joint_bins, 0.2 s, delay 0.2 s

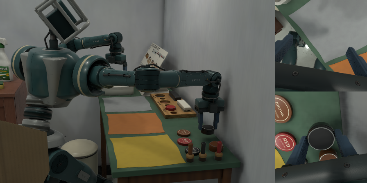R joints 58 108 -67 85 100 -83 -67, 258 -659 60, 1 0 -100, 71 -71 0, 55. L joints 98 6 -80 87 -82 102 -97, 414 -45 155, 0 0 -100, 0 -100 0, 110. Torso joints 256. Base. Camera -925 -1114 584, 79 54 -29, 57 -82 1

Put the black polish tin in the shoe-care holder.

127 121 137 146 124 124 153 115 128 128 128 128 128 128 128 255 128 128 128 128
